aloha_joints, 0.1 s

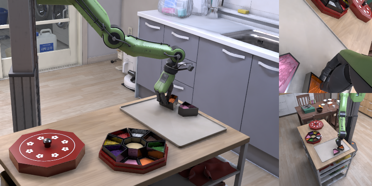R joints 34 7 47 -99 137, 530 -240 47, 21 31 -93, -77 -53 -35, 0, tips 15 40 124, 24 54 125, 7 54 125, -10 42 57. Torso joints 875. Base. Camera 106 -1852 788, 17 90 -39, 99 -16 5
[0.601, 0.115, 0.821, -1.720, 2.394, 0.00, 0.015, 0.040, 0.124, 0.024, 0.054, 0.125, 0.007, 0.054, 0.125, -0.010, 0.042, 0.057, 0.875, 0.000, 0.000, 0.000]

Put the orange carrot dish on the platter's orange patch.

[0.588, 0.115, 0.883, -1.768, 2.395, 0.00, 0.016, 0.048, 0.121, 0.023, 0.050, 0.124, 0.006, 0.050, 0.123, -0.010, 0.043, 0.056, 0.875, 0.000, 0.000, 0.000]
